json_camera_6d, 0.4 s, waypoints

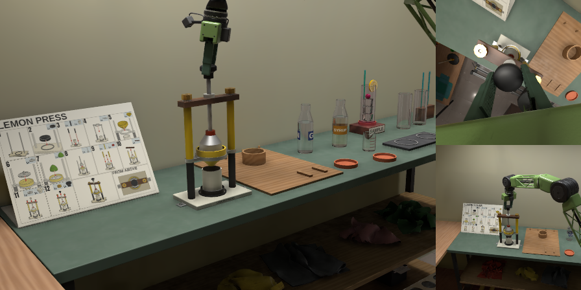R -28 -197 1441, -14 95 28, 19 -26 95, 44. Base. Camera 536, -3 -97 -25
{"arm": {"position": [-0.028, -0.197, 1.441], "rotation": [-0.973, -0.183, 0.142, 0.186, -0.257, 0.948], "gripper": 0.044}, "base": [0.000, 0.000, 0.000]}

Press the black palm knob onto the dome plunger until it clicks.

{"arm": {"position": [-0.027, -0.188, 1.444], "rotation": [-0.973, -0.183, 0.142, 0.187, -0.257, 0.948], "gripper": 0.035}, "base": [0.000, 0.000, 0.000]}
